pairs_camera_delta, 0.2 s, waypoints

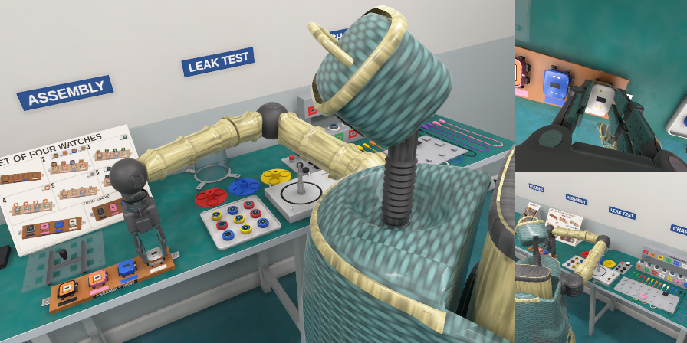R -283 211 986, 12 87 48, 91 -29 30, 38. Base. Camera 1459, -11 -87 -49

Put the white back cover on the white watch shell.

position x=+1 y=+3 z=+2 grip=-4 | base forward=+0 left=+0 turn_left=+0.0
